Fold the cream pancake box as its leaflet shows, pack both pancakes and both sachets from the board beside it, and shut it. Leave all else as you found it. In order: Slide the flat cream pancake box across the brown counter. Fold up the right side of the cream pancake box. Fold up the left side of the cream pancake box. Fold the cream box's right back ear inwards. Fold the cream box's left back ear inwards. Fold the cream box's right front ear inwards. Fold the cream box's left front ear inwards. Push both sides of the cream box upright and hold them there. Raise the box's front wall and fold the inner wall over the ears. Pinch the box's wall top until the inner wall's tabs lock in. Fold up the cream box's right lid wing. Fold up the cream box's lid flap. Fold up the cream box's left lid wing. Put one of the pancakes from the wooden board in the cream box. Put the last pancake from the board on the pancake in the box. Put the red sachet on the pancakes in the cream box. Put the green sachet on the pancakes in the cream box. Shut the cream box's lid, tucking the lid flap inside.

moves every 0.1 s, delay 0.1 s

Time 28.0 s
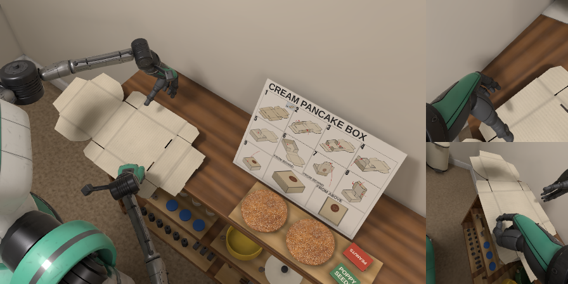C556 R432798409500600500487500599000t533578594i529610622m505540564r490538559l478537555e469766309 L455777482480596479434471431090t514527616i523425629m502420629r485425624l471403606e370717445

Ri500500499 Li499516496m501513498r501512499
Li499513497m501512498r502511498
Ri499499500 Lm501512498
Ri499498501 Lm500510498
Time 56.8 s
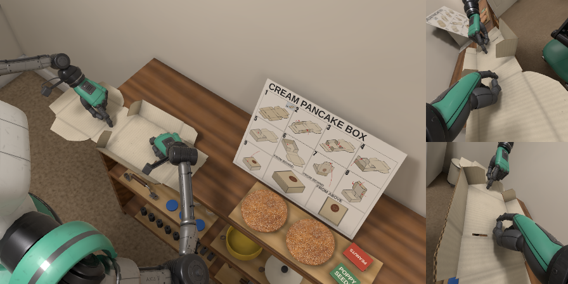C556 R456796437492599514452484587000t533578594i528610621m505540564r490538559l478537555e479756327 L398795477499600501410498544000t533422594i532389620m505460564r490462559l478463555e318717444

L501487503i496502502
L500475501i497502501
L502465499i499500500
L511463494500502501500i501500499
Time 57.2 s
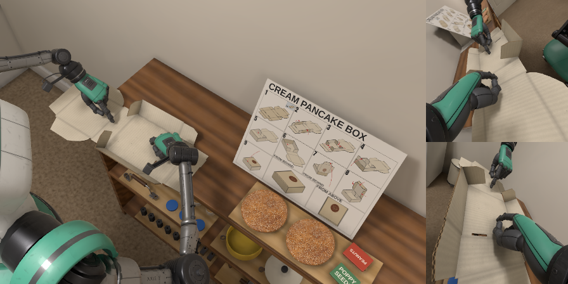C556 R456796437492599514452484586000t533578594i529610621m505540564r490538559l478537555e479756327 L399790478497600501410497544000t533422594i528390622m505460564r490462559l478463555e317715444

Ri500494503 L522466487501505502500
L534477480501507502500e519492509
L541488476501508503500
Ri500495502 L542497474501508503500
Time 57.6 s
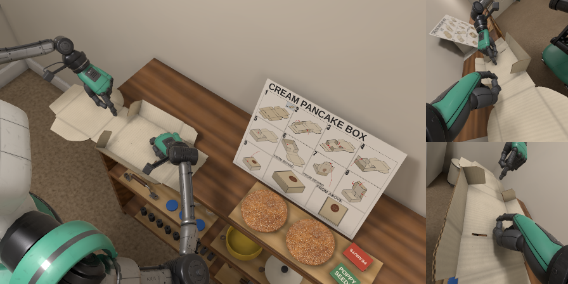C556 R456796437492599514452484586000t533578594i529610622m505540564r490538559l478537555e479756327 L407776473496600503413495549000t533422594i529391621m505460564r490462559l478463555e320711446

L540505475501508503500
L530521482502505504500
Ri499495501 L519535489503502504500
Ri499496501 L509537495502500502500e514509500
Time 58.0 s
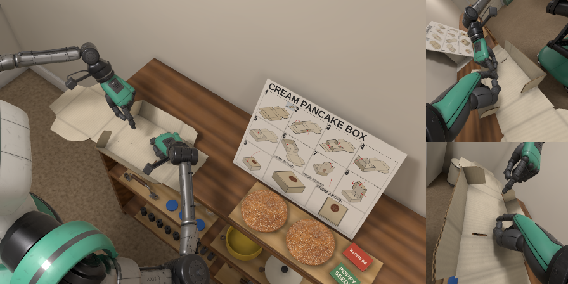C556 R456796437492599514452484586000t533578594i529610622m505540564r490538559l478537555e479756327 L424781462490599507420488558000t533422594i529390621m505460564r490462559l478463555e336715449

R499505498i499495501 L503531498
R499499498i499493502 L501524500
R499491499 L500518500
R500480499 L500509500
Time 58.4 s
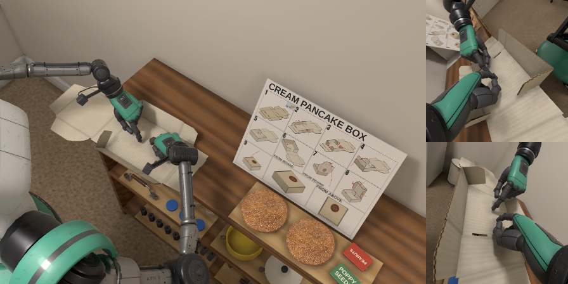C556 R456796437493599513452485587000t533578594i528609621m505540564r490538559l478537555e479755327 L425793461489599508420486558000t533422594i529390621m505460564r490462559l478463555e338717449

R501471500i500501500 L499507500i499501501
R506465500499502500500i501505499
R512464501498504500500i501505498
R517471501497508499500 Li499499500
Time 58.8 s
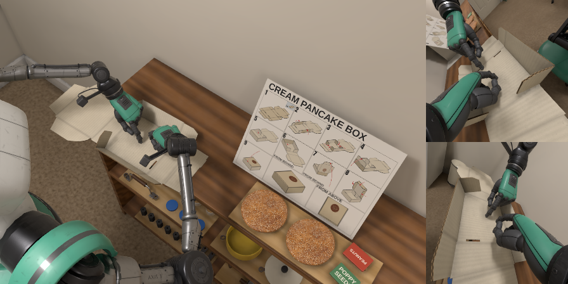C556 R457785437494599512453486587000t533578594i528606623m505540564r490538559l478537555e482752328 L425793461491599507419489558000t533422594i529391621m505460564r490462559l478463555e338718448

R519481501495513499500
R523486501494515499500i500501500
R526488502494515498500 Li498499500
R528490502494515498500
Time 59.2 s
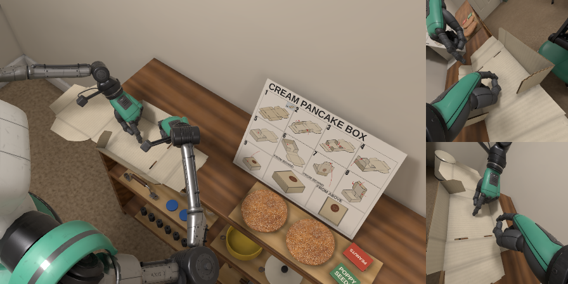C556 R466774436497600506471494595000t533578594i529610621m505540564r490538559l478537555e485747331 L425793462491599506419489558000t533422594i529391622m505460564r490462559l478463555e338718448

R526491502495514498500
R516494501497509498500
R506498500
hold
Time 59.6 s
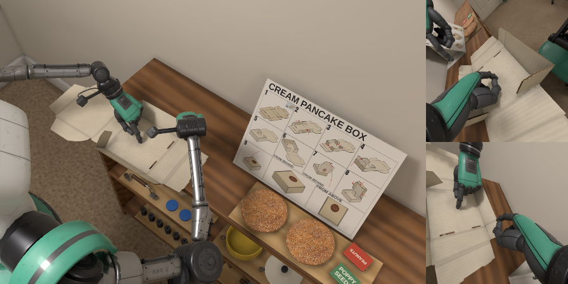C556 R475771437500600500487500599000t533578594i529610621m505540564r490538559l478537555e487745332 L425793461491599506419489558000t533422594i529391622m505460564r490462559l478463555e338718448

Li498498499
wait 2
R501501501
hold
R501501501
hold
Li498498500
hold
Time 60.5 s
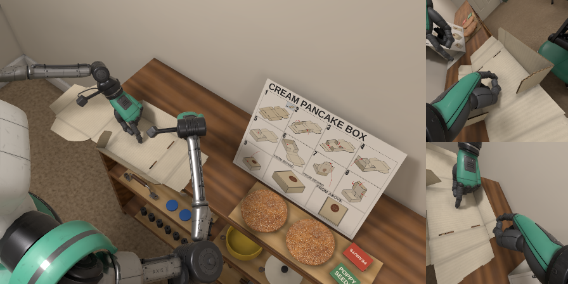C556 R475771437500600500487500599000t533578594i529610621m505540564r490538559l478537555e487745332 L425793462491599506420489558000t533422594i529390621m505460564r490462559l478463555e338719448

R510503507
R526507519500502501500
R531518522 Li498497499
R523534516500501500500
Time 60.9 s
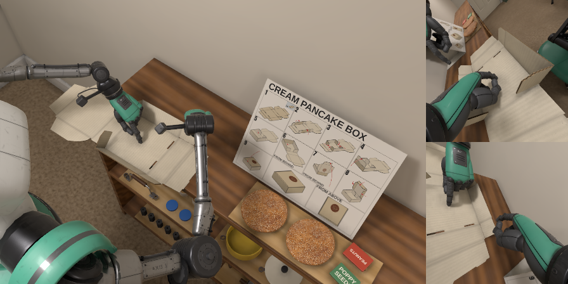C556 R483775442499600500489500599000t533578594i529610621m505540564r490538559l478537555e486744337 L425794461491599506420489558000t533422594i528389621m505460564r490462559l478463555e338719448

R512543507 Li498498499
R504545501e494510497 Li498498499
R498532492
R494509480 Li499500500
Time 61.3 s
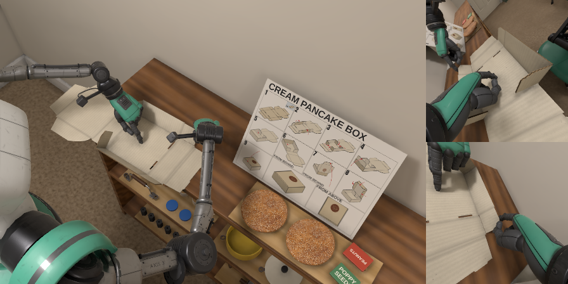C556 R486791444500600499489501599000t533578594i529610621m505540564r490538559l478537555e483746337 L425794462491599506420489558000t533422594i528388621m505460564r490462559l478463555e338719448

R489495474
R488493476 Li499501500
R488494482i500498501
R488495488 Li499501500
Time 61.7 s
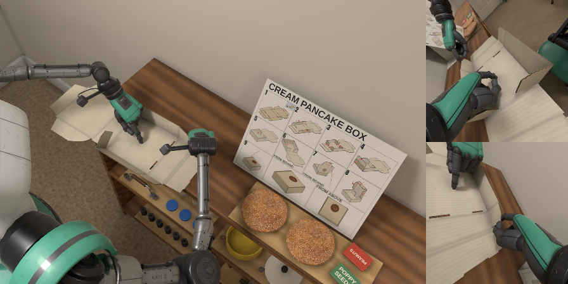C556 R481789433500600500489500599000t533578594i528610621m505540564r490538559l478537555e486749326 L425794461491599506419489558000t533422594i529389621m505460564r490462559l478463555e338719448

R487495491
R485495494i501499500 Li499502501
R484496497
R484497501
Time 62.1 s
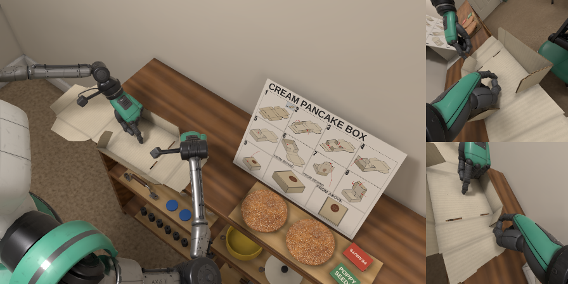C556 R475787430500600500489500599000t533578594i528609622m505540564r490538559l478537555e485750324 L426794461491599506419489558000t533422594i529389621m505460564r490462559l478463555e338719448

R484497504 Li499502501
R484498506i501501500 Li499503501
R484499509
R486500511
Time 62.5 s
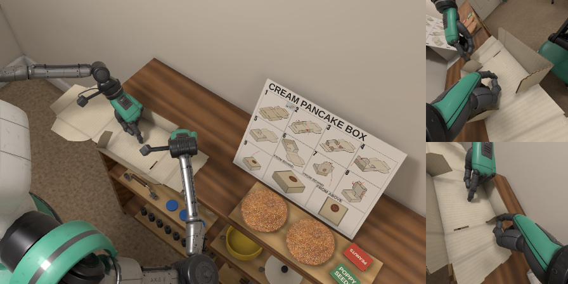C556 R468786433500600500489500599000t533578594i528609622m505540564r490538559l478537555e483751327 L426794461491599506419489558000t533422594i529389621m505460564r490462559l478463555e338719448

R488502513i502501499 Li499503502
R490503515
R492504517i501502499
R494505517
